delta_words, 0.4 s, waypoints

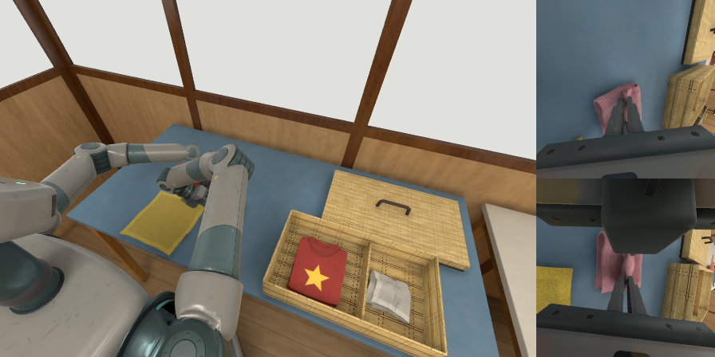R -187 841 602, 65 76 -3, 71 -63 -30, 8. L -165 841 671, 55 75 -37, 75 -64 -18, 8. Base. Camera 1658, 1 72 69, 100 -1 0

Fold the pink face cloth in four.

R right 0 tipaway 0 open 28 L right 1 up 1 away 1 tipaway 0 open 10 B500500500
